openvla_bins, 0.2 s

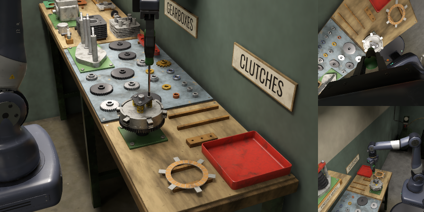R -24 -179 1113, -1 87 50, -1 50 -87, 31. Base. Camera 715, 0 -86 -51

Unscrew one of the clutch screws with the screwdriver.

128 127 129 130 49 81 49 128 128 128
